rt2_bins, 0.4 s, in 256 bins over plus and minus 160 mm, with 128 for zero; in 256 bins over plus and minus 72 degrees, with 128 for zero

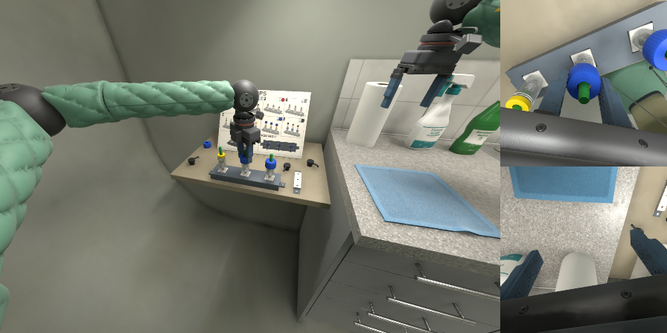R 599 -486 302, 0 0 -100, 0 100 0, 110. L 662 -32 104, 0 0 -100, -83 -56 0, 38. Camera 148 -11 429, 81 -6 -58, -8 -100 0

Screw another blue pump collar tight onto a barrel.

0 128 128 128 128 128 128 0 128 128 128 128 128 167 133
